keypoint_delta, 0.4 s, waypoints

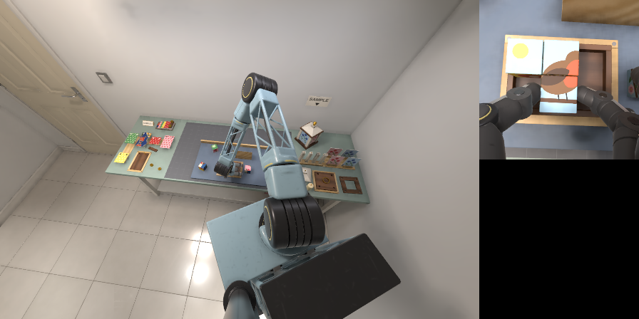R -77 1086 623, 6 87 50, 99 0 -13, 39, tips 0 -33 175, 30 94 176, 0 30 177, -30 95 176. Base. Head -22 57. Camera 1152, 0 84 54, 100 0 0

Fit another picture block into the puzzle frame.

R500501500496500501504500500t500499500m500501500 B500500500
